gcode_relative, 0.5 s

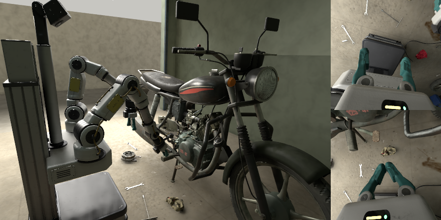R 496 -109 442, 52 9 -85, 14 -99 -2, 0. L 338 34 601, 0 0 -100, 0 -100 0, 72. Camera -72 -1007 1013, 51 82 -27, 85 -52 2

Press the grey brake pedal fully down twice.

T1 G91 G1 X78.8 Y40.9 Z-69.6 A0.9 B-12.5 C2.8 S0.0
T2 G91 G1 X0.0 Y0.3 Z0.0
